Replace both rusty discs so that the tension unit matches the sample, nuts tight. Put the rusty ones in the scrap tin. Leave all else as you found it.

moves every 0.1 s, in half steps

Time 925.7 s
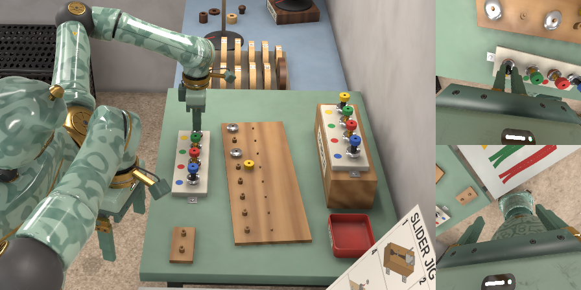C537 R459698445500600501467501406110e441645375 L487739583501600500498500400012e417666585

L502440501e493482492
L521448499
L547468496
L575496493
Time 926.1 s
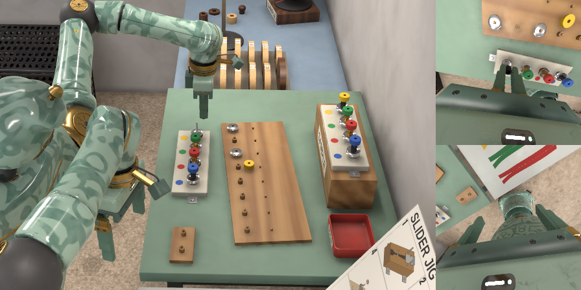C537 R459698445500600501467501406110e441645375 L493730582500600500498500400012e421663584

L591520492
L589542493
L574554494
L547548496
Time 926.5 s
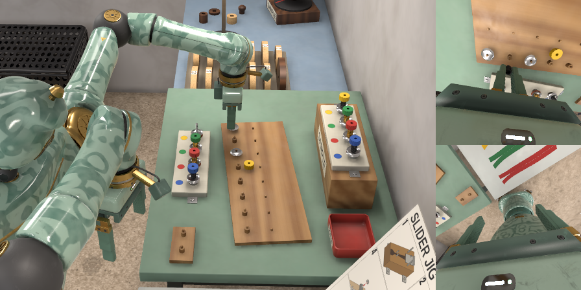C537 R459698445500600501467501406110e441645375 L510739581500600500498500400012e438671586

L521536497
L505518498
hold
hold
hold
